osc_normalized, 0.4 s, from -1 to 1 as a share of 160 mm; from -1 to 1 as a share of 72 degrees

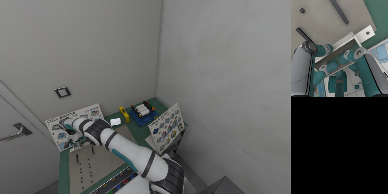R 687 365 90, 0 1 -100, 100 -1 0, 45, tips 0 -35 147, 10 -4 137, 16 23 145, -16 22 145, -10 -3 137. Base. Camera 16 141 905, 67 -44 -60, -55 -83 0

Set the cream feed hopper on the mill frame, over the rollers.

[-0.004, 0.001, 0.004, 0.000, 0.000, 0.000, 0.63, 0.000, 0.000, 0.000, 0.000, 0.000, 0.000, 0.001, -0.007, -0.006, -0.008, -0.001, 0.001, 0.000, 0.000, 0.000, 0.000, 0.000, 0.000]
